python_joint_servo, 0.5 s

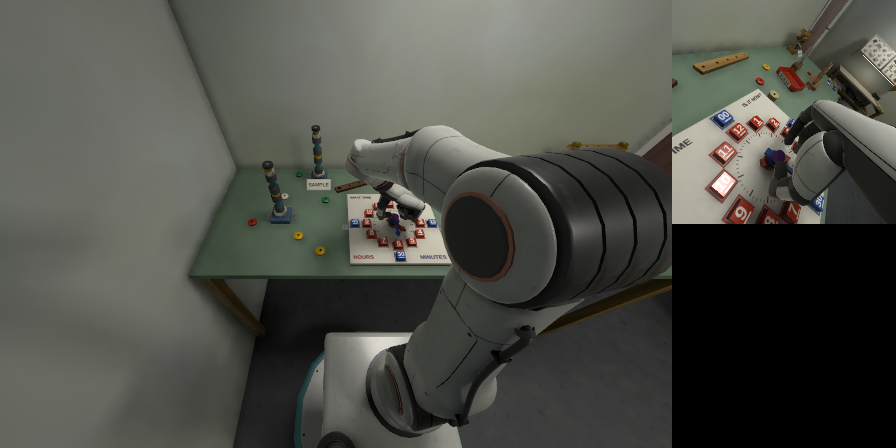R joints -11 4 119 -65 78 90, 525 -50 842, 0 -3 -100, 17 -98 3, 20, tips 24 37 155, 24 96 156, 8 61 105, -14 58 93, -31 56 83. Torso joints 347. Base. Head 0 50. Camera 18 156 1410, 64 0 -77, 0 -100 0
arm.servo_j([-0.198, 0.064, 2.078, -1.137, 1.361, 1.578])
arm.gripper.move(0.020)
arm.move_thumb(0.024, 0.037, 0.155)
arm.move_index(0.024, 0.096, 0.156)
arm.move_middle(0.008, 0.061, 0.105)
arm.move_ring(-0.014, 0.058, 0.093)
arm.move_little(-0.031, 0.056, 0.083)
torso.move(0.347)
base.move(0.000, 0.000, 0.000)
head.move(-0.001, 0.873)

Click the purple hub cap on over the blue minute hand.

arm.servo_j([-0.068, -0.051, 2.048, -1.140, 1.504, 1.435])
arm.move_thumb(0.023, 0.037, 0.155)
arm.move_ring(-0.014, 0.057, 0.093)
arm.move_little(-0.030, 0.055, 0.085)
head.move(0.002, 0.874)
